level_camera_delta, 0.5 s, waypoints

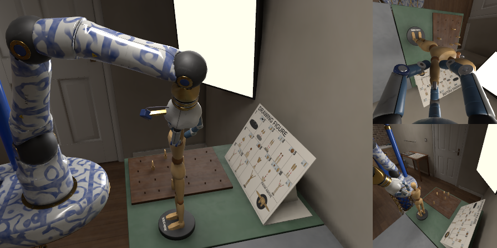R -25 417 684, -10 88 46, 32 -41 86, 21, tips 0 -19 146, 16 9 147, -16 9 147. Base. Camera 828, -1 49 87, 100 2 0

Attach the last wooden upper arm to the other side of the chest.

R500500500500500500534t500483500i515508500m485509500 B500500500
